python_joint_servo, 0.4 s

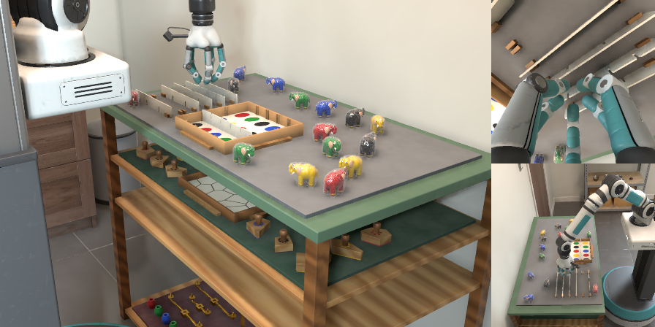R joints -31 44 90 -1 46 31, 571 301 85, 0 -1 -100, 100 0 0, 28, tips 0 -22 146, 21 -7 147, 13 18 146, -13 18 146, -20 -7 147. Torso joints 679. Base. Camera -309 -1164 522, 53 76 -38, 82 -57 0
arm.servo_j([-0.535, 0.774, 1.566, -0.014, 0.806, 0.545])
arm.gripper.move(0.028)
arm.move_thumb(0.000, -0.022, 0.146)
arm.move_index(0.021, -0.007, 0.147)
arm.move_middle(0.013, 0.018, 0.146)
arm.move_ring(-0.013, 0.018, 0.146)
arm.move_little(-0.020, -0.007, 0.147)
torso.move(0.679)
base.move(0.000, 0.000, 0.000)

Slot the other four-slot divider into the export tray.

arm.servo_j([-0.575, 0.884, 1.415, -0.009, 0.840, 0.581])
arm.move_thumb(0.000, -0.021, 0.146)
arm.move_index(0.020, -0.007, 0.146)
arm.move_middle(0.013, 0.018, 0.147)
arm.move_ring(-0.013, 0.018, 0.147)
arm.move_little(-0.021, -0.007, 0.147)
